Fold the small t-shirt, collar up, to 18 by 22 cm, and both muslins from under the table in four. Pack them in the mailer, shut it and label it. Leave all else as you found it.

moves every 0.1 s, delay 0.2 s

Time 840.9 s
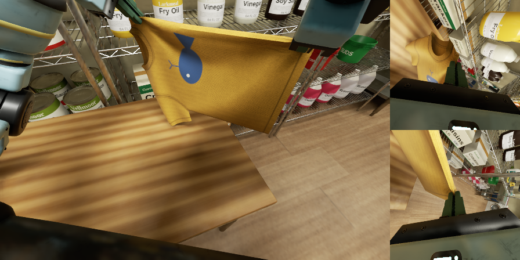C550 R547527325531570564531429563003e602497265 L462527365530570564530429564003e403547304 E508550

R503493505502498498500 L500494498
R501498502501499499500
hold
hold
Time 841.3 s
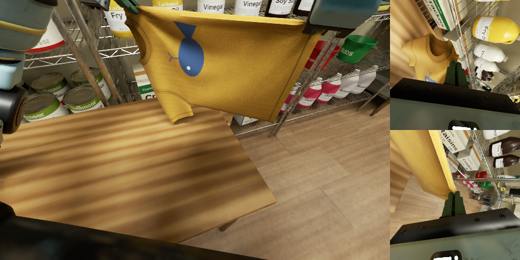C550 R548523327530567568526426562003e603497264 L462524364529567568527426562003e403546304 E508550

hold
hold
B498496501
B495488504
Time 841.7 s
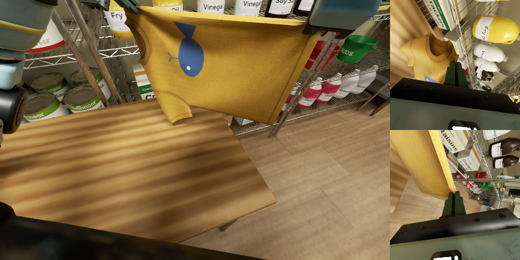C550 R548523327530567568526426562003e603497264 L462524364529567568527426562003e403546304 E508550

B493480506
L503498498 B491473508
R502500499 B489470509
B489471509
